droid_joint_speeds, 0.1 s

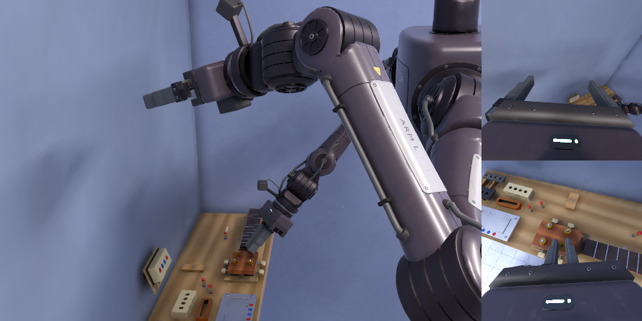R joints 10 77 -60 103 -1 -9 -114, 451 -325 912, 62 27 -73, 41 -91 0, 13. L joints 24 67 21 139 -67 -4 -69, 473 194 1429, 80 -53 -29, -54 -84 5, 110. Torso joints 897. Base. Camera 260 1003 1592, 15 -94 -31, -99 -15 -3

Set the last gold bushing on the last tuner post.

[0.00, -0.06, -0.01, -0.06, 0.01, 0.01, -0.03, 1.00, 0.00, 0.00, 0.00, 0.00, 0.00, 0.00, 0.00, 0.00, 0.000, 0.000, 0.000, 0.00]
